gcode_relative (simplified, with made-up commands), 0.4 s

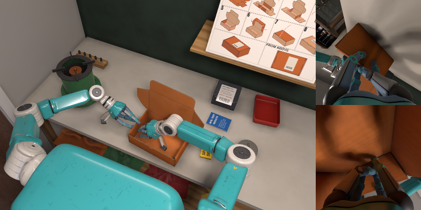R 434 74 884, 4 66 -75, -18 75 64, 0, tips 0 13 112, 18 0 131, 0 18 130, -13 0 130. L 444 128 917, -7 -86 -51, 6 50 -86, 0, tips 0 -24 110, 17 0 128, 0 -33 133, -21 0 131. Base. Camera -138 -227 1945, 56 23 -80, 39 -92 1

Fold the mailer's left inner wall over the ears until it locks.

T1 G91 G1 X12.4 Y2.1 Z-0.3 A-0.2 B0.2 C3.6 S10.8
T2 G91 G1 X9.6 Y1.2 Z0.0 A0.1 B-0.2 C3.9 S0.0
T2 M100 (thumb) 0.0 0.6 1.1
T2 M100 (index) 2.1 0.0 1.7
T2 M100 (middle) 0.0 -0.4 -1.1
T2 M100 (ring) 4.2 0.0 -2.4
